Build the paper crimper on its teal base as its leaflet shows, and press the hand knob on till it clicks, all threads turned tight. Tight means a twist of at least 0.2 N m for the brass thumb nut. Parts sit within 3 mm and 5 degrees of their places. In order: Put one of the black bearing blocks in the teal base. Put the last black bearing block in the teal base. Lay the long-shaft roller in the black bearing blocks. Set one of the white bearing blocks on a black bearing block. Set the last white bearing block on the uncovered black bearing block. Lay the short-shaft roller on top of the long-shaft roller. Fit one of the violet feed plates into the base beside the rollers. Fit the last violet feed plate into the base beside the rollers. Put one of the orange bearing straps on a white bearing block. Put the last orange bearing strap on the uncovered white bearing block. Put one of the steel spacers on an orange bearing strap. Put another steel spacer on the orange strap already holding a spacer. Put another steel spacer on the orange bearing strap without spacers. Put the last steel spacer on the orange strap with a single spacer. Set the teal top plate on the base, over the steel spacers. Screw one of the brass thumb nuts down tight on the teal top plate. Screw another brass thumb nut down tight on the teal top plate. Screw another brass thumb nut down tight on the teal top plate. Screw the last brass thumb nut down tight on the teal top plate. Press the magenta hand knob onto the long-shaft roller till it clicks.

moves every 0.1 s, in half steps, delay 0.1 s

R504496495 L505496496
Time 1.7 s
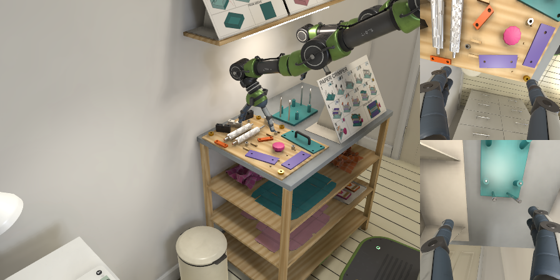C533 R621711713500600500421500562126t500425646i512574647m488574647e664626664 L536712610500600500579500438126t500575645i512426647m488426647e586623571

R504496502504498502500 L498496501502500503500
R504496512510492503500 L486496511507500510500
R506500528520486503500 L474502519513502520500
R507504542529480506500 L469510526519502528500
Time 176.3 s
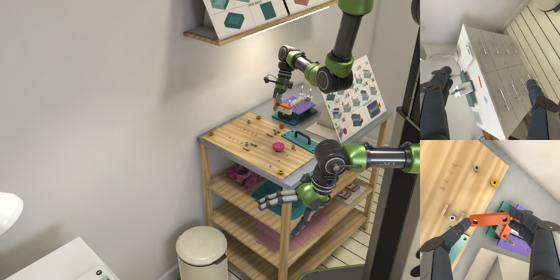C533 R566719672485593533521470593065t500459645i512540646m488540647e605656588 L538704460424564499564576501126t500575645i512426647m488426647e655651461

R522484524489546509500
R522484524489546509500
R522484524489548509500
R523486522489548509500
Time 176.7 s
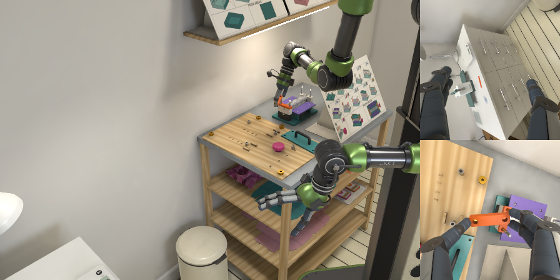C533 R570716676489595530550479584065t500459645i512540646m488540647e606655591 L538704460424564499564576501126t500575645i512426647m488426647e655651461

R526488522491548508500
R524488524491546508500
R526488525491546508500
R526486525491546508500
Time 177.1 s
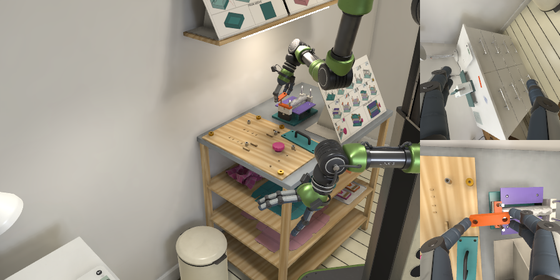C533 R574714681492596527572486568065t500459645i512540646m488540647e607655593 L538704460424564499564576501126t500575645i512426647m488426647e655651461

R528488526492548506500
R528488526490548505500
R529490525490548505500
R530490526490548505500
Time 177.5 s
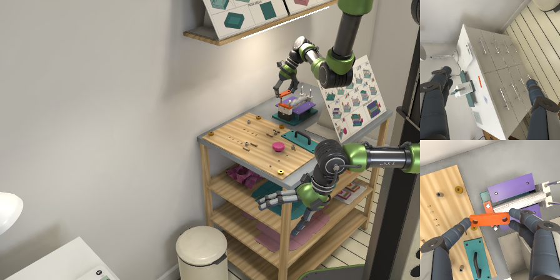C533 R578713685496597523588493546065t500459645i512540646m488540647e608654595 L538704460424564499564576501126t500575645i512426647m488426647e655651461

R532490527493548505500
R533488529493548505500
R535490530493546505500
R536490531493546505500
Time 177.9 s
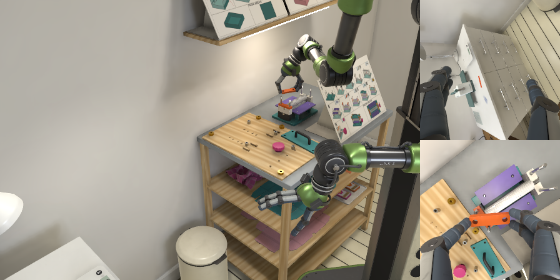C533 R582711689498598520597497524065t500459645i512540646m488540647e609654597 L538704460424564499564576501126t500575645i512426647m488426647e655651461

R538492533493548505500
R538494533493548505500
R539494534492548503500
R541494535492548503500
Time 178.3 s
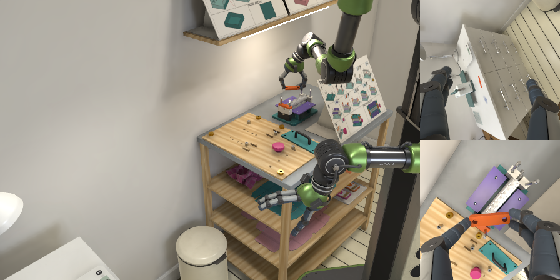C533 R588710695500599515600500497065t500459645i512540646m488540647e610653600 L538704460424564499564576501126t500575645i512426647m488426647e655651461

R542496537492548503500
R544496538493548505500
R547498538493548505500
R548498539493548505500
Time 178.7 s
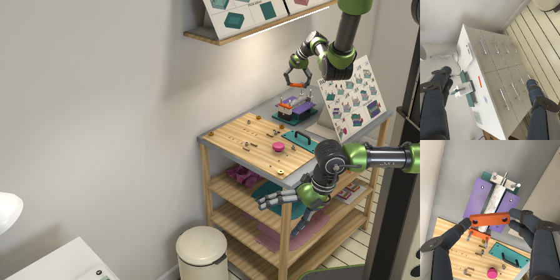C533 R595710701502600510595501469065t500459645i512540646m488540647e611651604 L538704460424564499564576501126t500575645i512426647m488426647e655651461

R550502540492548503500
R550506540493546502500
R548510539493544502500
R542516534496536502500
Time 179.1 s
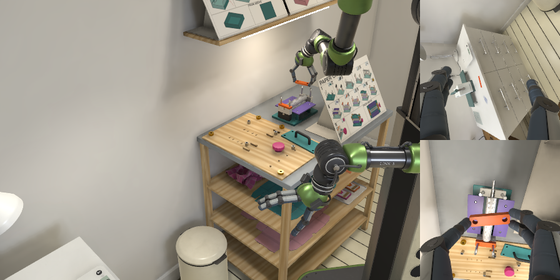C533 R604710709501600504581501441065t500459645i512540646m488540647e613649610 L538704460424564499564576501126t500575645i512426647m488426647e655651461

R530522523496526502500
R519522514497516500500
hold
R504504501
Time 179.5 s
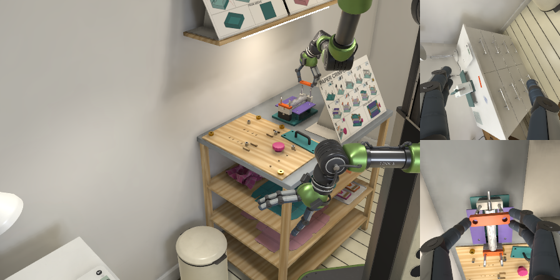C533 R610714713500600500569500428065t500459645i512540646m488540647e615646615 L538704460424564499564576501126t500575645i512426647m488426647e655651461

hold
hold
hold
R500502500497500503500
R499506502496500505500
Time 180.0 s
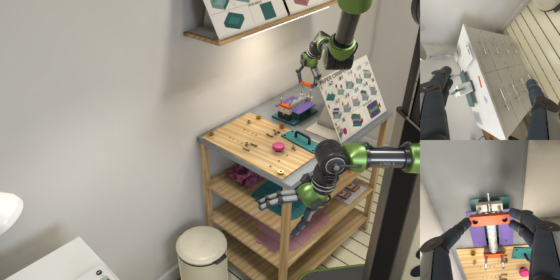C533 R610715714500600500568500427065t500459645i512540646m488540647e615646616 L538704460424564499564576501126t500575645i512426647m488426647e655651461

R499508502
R500508500
R500508497
R500508497
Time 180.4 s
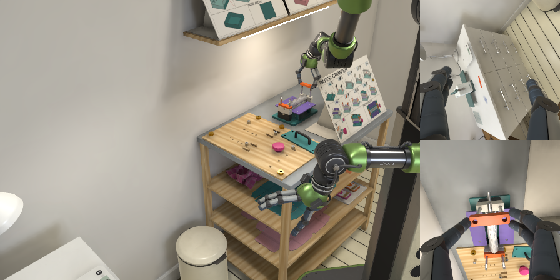C533 R610716714498600498568500427065t500459645i512540646m488540647e615645618 L538704460424564499564576501126t500575645i512426647m488426647e655651461

R500508497
R501508498
hold
hold
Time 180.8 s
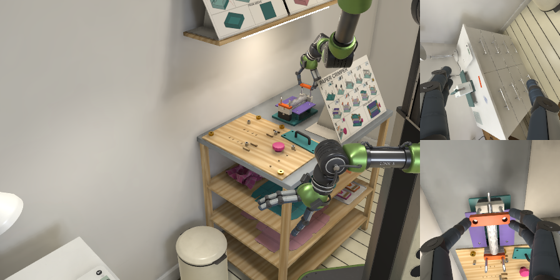C533 R610718714498600498568500427065t500459645i512540646m488540647e615645618 L538704460424564499564576501126t500575645i512426647m488426647e655651461

hold
hold
R500516497498498499500
R501534498
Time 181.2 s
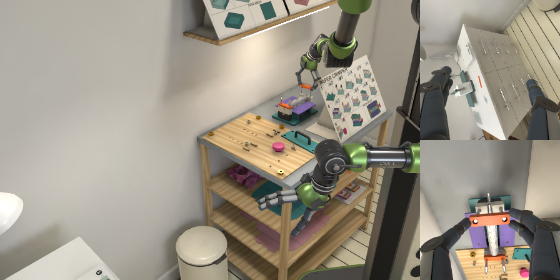C533 R610718714498600498568500427065t500459645i512540646m488540647e615644618 L538704460424564499564576501126t500575645i512426647m488426647e655651461

R500548500
R501550498
R501540498
R501528498
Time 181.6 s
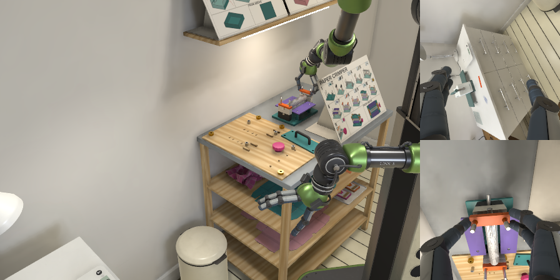C533 R610726714499600497569499428065t500459645i512540646m488540647e616643621 L538704460424564499564576501126t500575645i512426647m488426647e655651461

R501516498
hold
hold
hold
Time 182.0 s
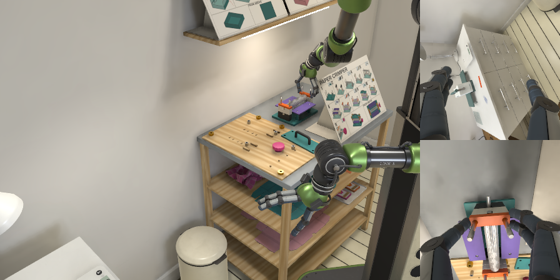C533 R610729714499600497569499428065t500459645i512540646m488540647e616641623 L538704460424564499564576501126t500575645i512426647m488426647e655651461

hold
R500502497499500502500t500507500i500495500m500493499
Rt500499500i500499500m500499500
Rt500498500i500501500m500501500
R501496498t500497500i500503500m500503500
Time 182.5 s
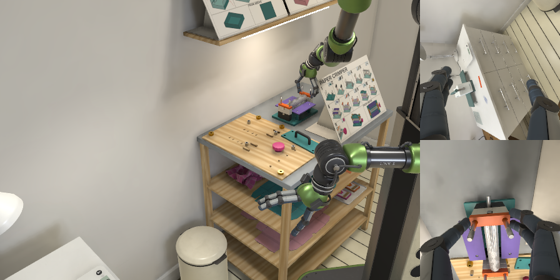C533 R610729714499600497569499428067t500457645i512541646m488541646e616641623 L538704460424564499564576501126t500575645i512426647m488426647e655651461

R501476498t500497500i500504500m500504500
R497452497t500495500i500505500m500505500
R485426490t500496500
R464412480501498498500
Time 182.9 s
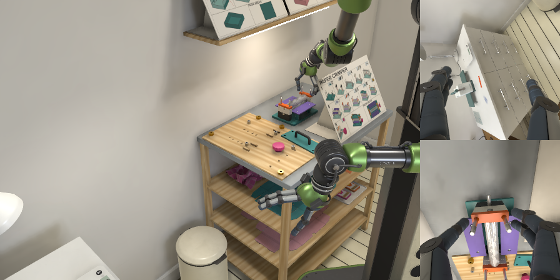C533 R610725715498600497569499427075t500453645i512545646m488545647e616642622 L538704460424564499564576501126t500575645i512426647m488426647e655651461

R429428466500496497500
R399452452498494496500
R378478443495494496500
R371490442497494495500
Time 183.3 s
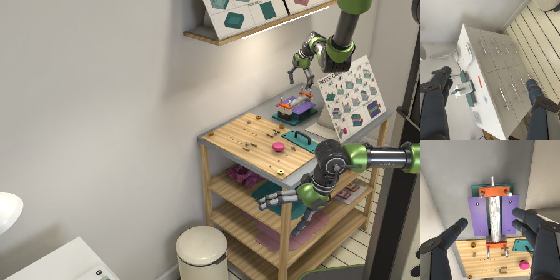C533 R598714709500600497571498429078t500452645i512547646m488547647e612647613 L538704460424564499564576501126t500575645i512426647m488426647e655651461

R371498439497492495500
R369502438498492496500
R370508436497490497500
R372514437498490499500
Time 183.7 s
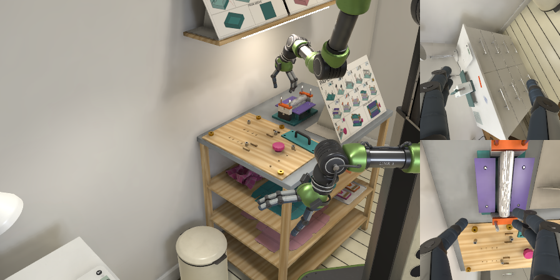C533 R576714699504600495573494432078t500452645i512547646m488547647e605650606 L537704460424565499565576501126t500575645i512426647m488426647e655651461

R373524439500492500500
R376536441502492504500
R378548445503492505500
R384558448505494507500
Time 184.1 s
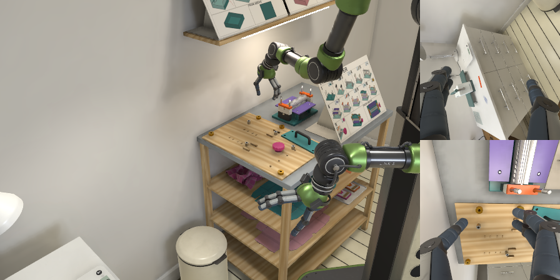C533 R554718689504600496577494436078t500452645i512547646m488547647e599651601 L537704460424565499565576501126t500575645i512426647m488426647e655651461

R394566454506496508500
R410572460508496507500
R437566472
R463554481
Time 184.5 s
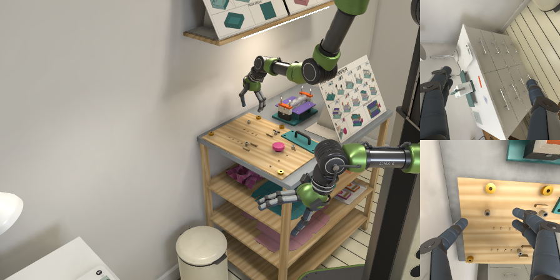C533 R537730682501600499579498438078t500452645i512547646m488547647e594651600 L537704460424565499565576501126t500575645i512426647m488426647e655651461

R484534491
R495516496500500503500
hold
hold
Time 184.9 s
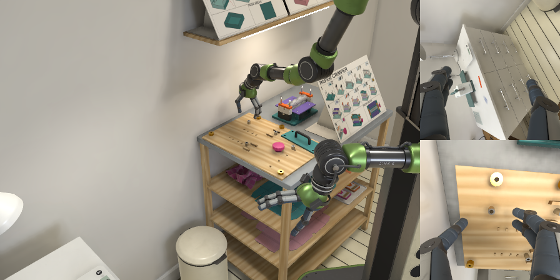C533 R533736681500600499579500439078t500452645i512547646m488547647e591650602 L537704460424565499565576501126t500575645i512426647m488426647e655651461

hold
R503500497t500504500i500495500m500496500
R501502498t500512500i500487500m500488500
R501504498t500512500m500488500
R501502498t500512500i500488500m500488500
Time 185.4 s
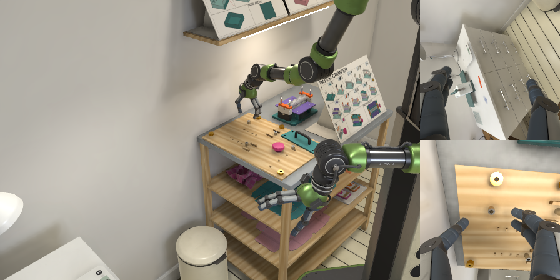C533 R533736681500600499579500439070t500456645i512542646m488543647e591650602 L537704460424565499565576501126t500575645i512426647m488426647e655651461

R503502497t500512500i500488500m500488500
R503504497t500512500i500488500m500488500
R503504497i500493500m500492500
R501504498t500504499m500497499
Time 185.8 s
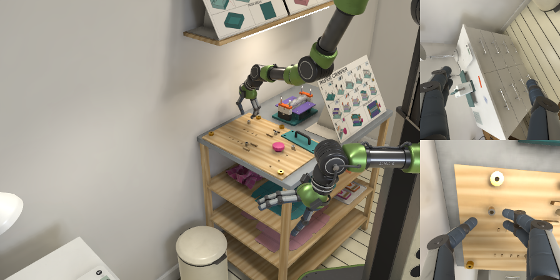C533 R533737681500600499579500439040t500471646i512527646m488528647e591650602 L537704460424565499565576501126t500575645i512426647m488426647e655651461

R501504498503498500500t500503500i500498500m500497500
R501504498t500503500
R503504497t500508498i500494499m500494499
R503504497500500500500t500501500i500499500m500499500
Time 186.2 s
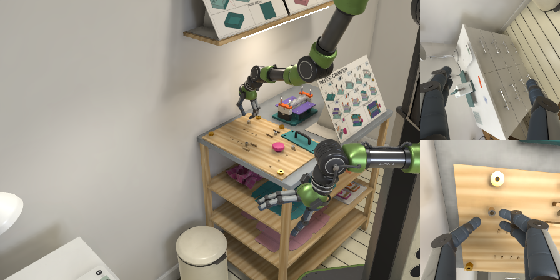C533 R533738681500600500579500439031t500476645i512524646m488524646e590650602 L537704460424565499565576501126t500575645i512426647m488426647e655651461

Rt500505499i500496499m500496499
R501502498t500498501i500501501m500501501
R501504498t500503500i500498500m500498500
R503504497t500497501i500501501m500501501
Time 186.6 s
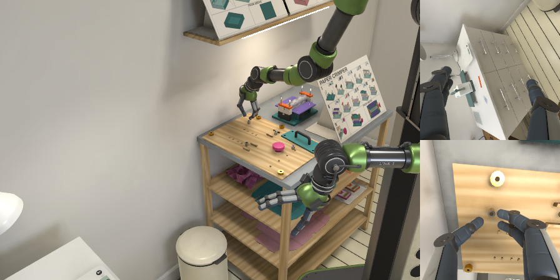C533 R533739681500600500579500439023t500481645i512520646m488520646e590649603 L537704460424565499565576501126t500575645i512426647m488426647e655651461

R504504498
R503502500
R503504500
R501504498
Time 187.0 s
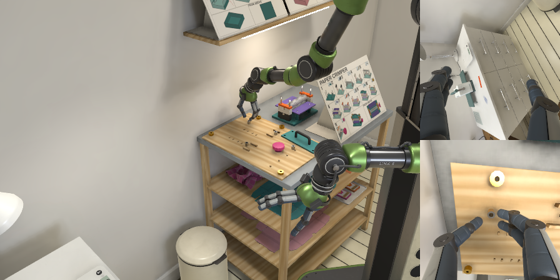C533 R534740681500600500579500439026t500478645i512521647m488521647e590649603 L537704460424565499565576501126t500575645i512426647m488426647e655651461

R501508498
R501514498
R501524498
R503532497
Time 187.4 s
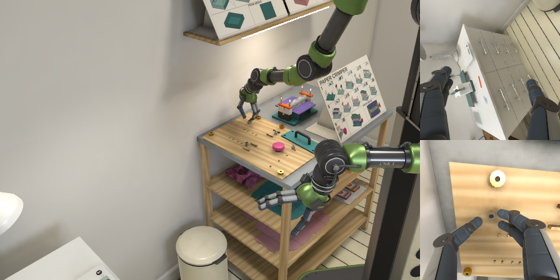C533 R533742681500600500579500439026t500478645i512521647m488521647e589649604 L537704460424565499565576501126t500575645i512426647m488426647e655651461

R503526497
hold
hold
hold
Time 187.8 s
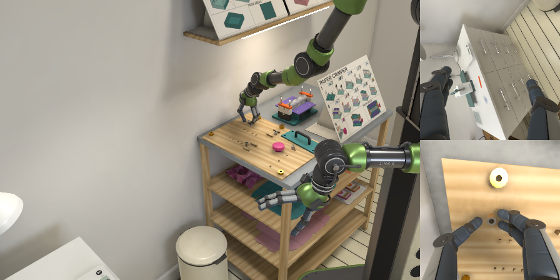C533 R533747681500600500579500439026t500478645i512521647m488521647e588647607 L537704460424565499565576501126t500575645i512426647m488426647e655651461

hold
Rt500508500i500491500m500491500
R501498498500498500500t500502499i500498499m500498499
Rt500506498i500495498m500495498
Rt500505500i500495500m500494500
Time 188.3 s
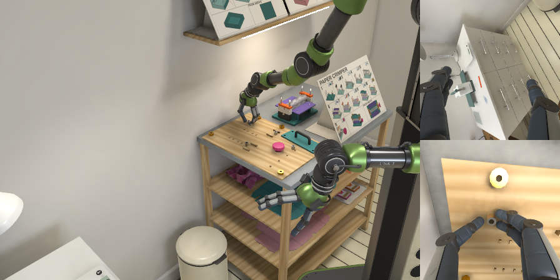C533 R533747681500600500579500439018t500482645i512517647m488517647e588647607 L537704460424565499565576501126t500575645i512426647m488426647e655651461

Rt500503501i500497501m500496501
Rt500502501i500497501m500497501
Ri500499500
Rt500504499i500496499m500496499
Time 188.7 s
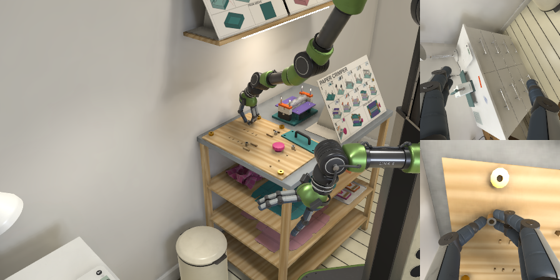C533 R533747681500600500580500440011t500485645i512514647m488513647e588647607 L537704460424565499565576501126t500575645i512426647m488426647e655651461

Rt500503500i500497500m500498500
Rt500502499i500498499m500498499
Rt500505498i500496498m500496498
Rm500495498
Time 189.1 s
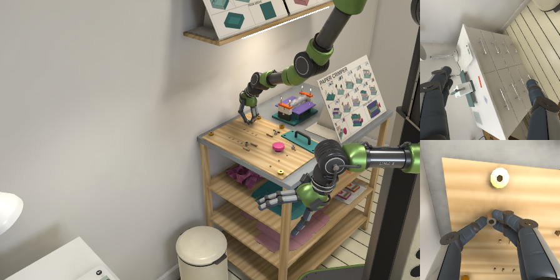C533 R533747681500600500580500440007t500487645i512512647m488511647e588647607 L537704460424565499565576501126t500575645i512426647m488426647e655651461

Rt500505498i500496499
R501494498
R504478498
R510460498
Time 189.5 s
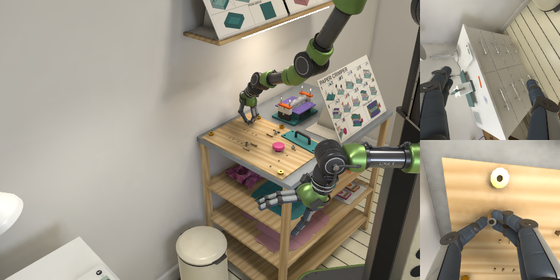C533 R533747681500600500580500440006t500488645i512511646m488510646e588647607 L537704460424565499565576501126t500575645i512426647m488426647e655651461

R530438502497500500500
R556424506496500499500
R586420508491498498500
R607424508490496497500
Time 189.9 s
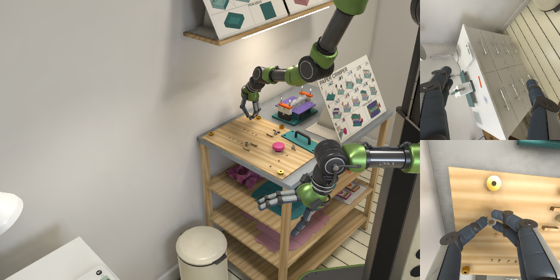C533 R537738681500600499580499440005t500488645i512511646m488510646e592650602 L537704460424565499565576501126t500575645i512426647m488426647e655651461

R620430505493494496500
R625434502495492496500
R627436496500492497500
R624434493504492498500
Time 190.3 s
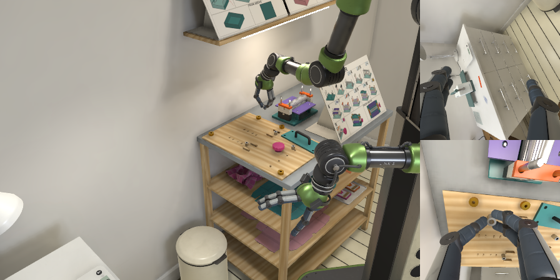C533 R556726682502600495582496442005t500488645i512511646m488510646e601653596 L538704460424564499564576501126t500575645i512426647m488426647e655651461

R617434490504492498500
R604440492504494498500
R582464494503494497500
R556488496
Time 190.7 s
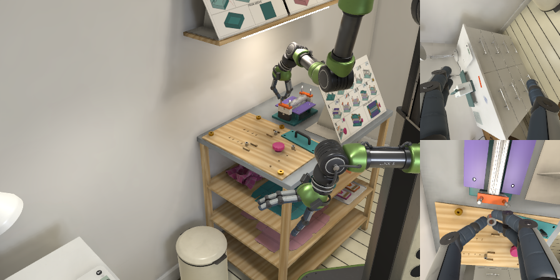C533 R575716681502600498584497446005t500488645i512511646m488510646e607656589 L538704460424564499564576501126t500575645i512426647m488426647e655651461

R531502498
hold
hold
hold
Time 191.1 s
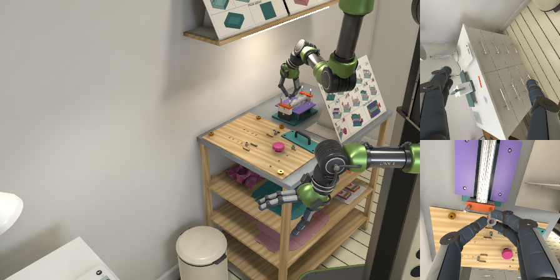C533 R582714681503600498585496447005t500488645i512511646m488510646e608656587 L538704460424564499564576501126t500575645i512426647m488426647e655651461

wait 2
R500502497503500500500
R500508497
R501510496
R503512497
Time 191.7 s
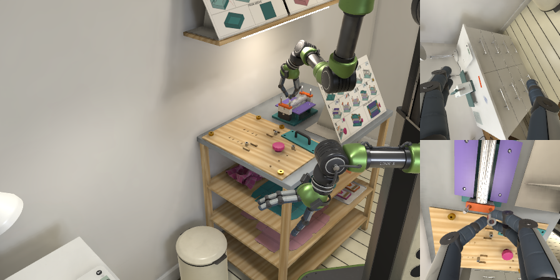C533 R583715681504600499585496447005t500488645i512511646m488510646e608656587 L538704460424564499564576501126t500575645i512426647m488426647e655651461

R501510498
R501510498
R501506498
hold
